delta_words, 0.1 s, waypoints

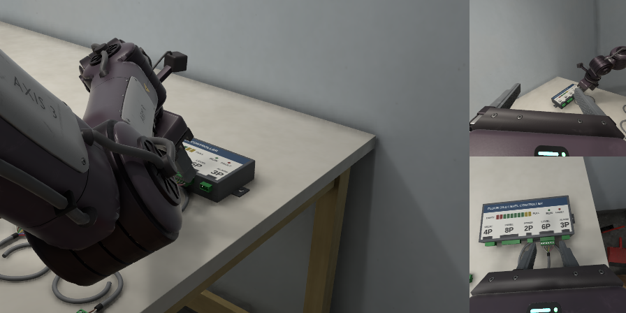R -73 426 797, 32 85 42, 80 0 -60, 46. L -397 191 839, 93 7 37, 32 36 -88, 110. Camera 480, 2 45 89, 100 -4 0

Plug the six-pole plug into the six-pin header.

R left 20 up 30 near 20 tipnear 4 tipleft 3 L near 1 tipaway 0
